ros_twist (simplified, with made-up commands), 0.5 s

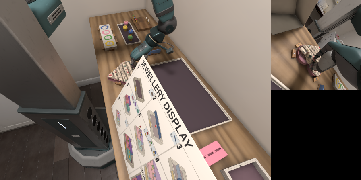R 115 -372 933, 18 11 -98, -40 92 3, 10, tips 15 29 125, 15 64 126, 7 45 62. Base. Camera -390 -394 1396, 60 5 -80, 4 -100 -2

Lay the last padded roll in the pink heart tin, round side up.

twist: {linear: {x: -0.039, y: 0.002, z: -0.017}, angular: {x: 0.00, y: 0.00, z: -0.10}}
gripper: {position: 0.000}
thumb: {thumb_x: 0.000, thumb_y: 0.000, thumb_z: 0.000}
index: {index_x: 0.000, index_y: 0.000, index_z: 0.000}
middle: {middle_x: 0.000, middle_y: 0.000, middle_z: 0.000}
cmd_vel: {linear: {x: 0.000, y: 0.000}, angular: {z: 0.000}}
